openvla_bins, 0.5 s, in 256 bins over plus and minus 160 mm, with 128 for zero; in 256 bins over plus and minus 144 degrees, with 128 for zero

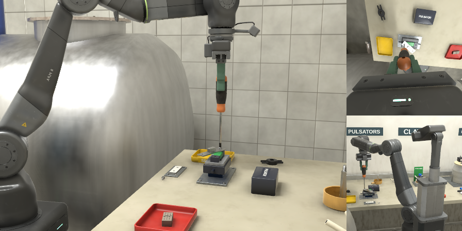R 130 -82 1112, 1 98 18, -12 18 -98, 31. Camera 367, 0 -98 -18

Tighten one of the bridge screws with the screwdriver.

130 128 128 128 181 138 35
